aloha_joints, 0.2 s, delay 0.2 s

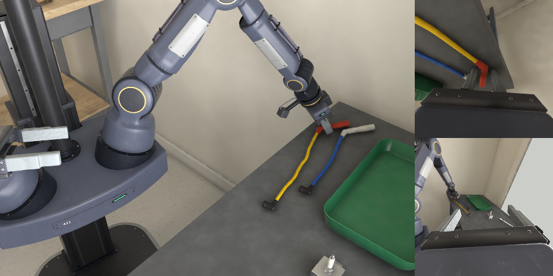R joints -23 -18 -21 134 75 53 43, 328 -67 1194, 39 92 -7, 88 -35 33, 110. L joints 48 24 -15 100 -36 12 41, 297 676 867, 17 47 -87, -94 35 0, 33. Torso joints 496. Camera 887 -152 1634, -63 43 -65, 57 82 -1
[0.838, 0.417, -0.269, 1.743, -0.629, 0.203, 0.707, 0.30, -0.404, -0.309, -0.371, 2.347, 1.302, 0.928, 0.757, 1.00, 0.496]

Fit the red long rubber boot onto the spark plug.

[0.838, 0.417, -0.268, 1.742, -0.629, 0.203, 0.707, 0.02, -0.404, -0.309, -0.371, 2.347, 1.302, 0.928, 0.757, 1.00, 0.496]
